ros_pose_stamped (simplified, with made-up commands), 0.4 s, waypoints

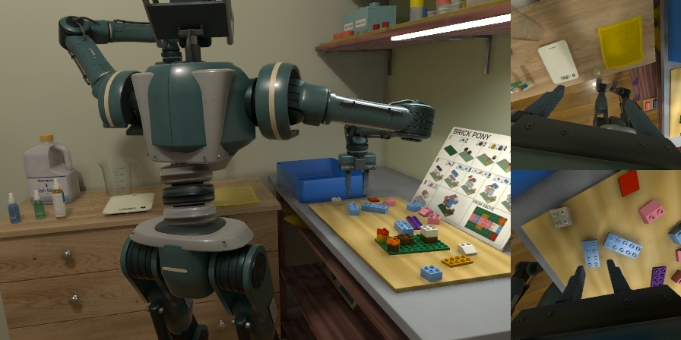R 410 -358 87, -1 0 -100, 31 -95 0, 40. L 380 260 402, 0 0 -100, 0 -100 0, 110. Base. Camera -897 -471 465, 92 32 -23, 32 -95 -4
right_pose: {position: {x: 0.4105, y: -0.3578, z: 0.0875}, orientation: {x: 0.987, y: 0.159, z: -0.007, w: 0.000}}
right_gripper: {position: 0.0404}
left_pose: {position: {x: 0.3801, y: 0.2596, z: 0.4020}, orientation: {x: -1.000, y: 0.000, z: -0.001, w: 0.000}}
left_gripper: {position: 0.1100}
base: {forward: 0.0000, left: 0.0000, turn_left: 0.000}

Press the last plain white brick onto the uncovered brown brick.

right_pose: {position: {x: 0.4828, y: -0.2868, z: 0.0674}, orientation: {x: 0.990, y: 0.139, z: -0.006, w: 0.000}}
left_pose: {position: {x: 0.3802, y: 0.2597, z: 0.4018}, orientation: {x: -1.000, y: 0.000, z: 0.000, w: 0.000}}
base: {forward: -0.0001, left: 0.0000, turn_left: 0.000}
